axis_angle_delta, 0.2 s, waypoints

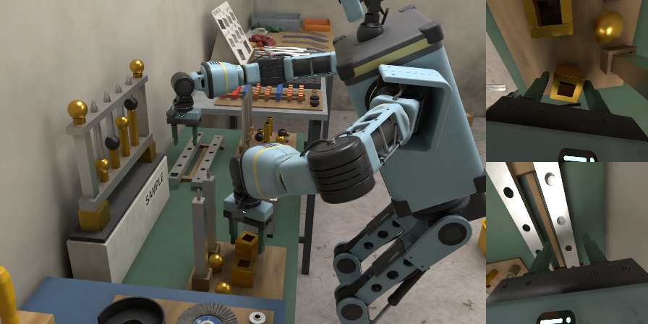R 680 -166 73, 0 -1 -100, 100 1 0, 58. L 389 343 34, 0 0 -100, 93 -36 0, 66. Base. Camera 264 1279 718, 13 -89 -44, -99 -15 0

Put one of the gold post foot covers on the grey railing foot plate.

right position: 0.0 0.0 0.0; rotation: 0.27 -0.94 -0.22 0.2
left position: 0.0 0.0 -1.0; rotation: -0.13 -0.96 -0.25 0.1
base: 0.0 0.0 0.0
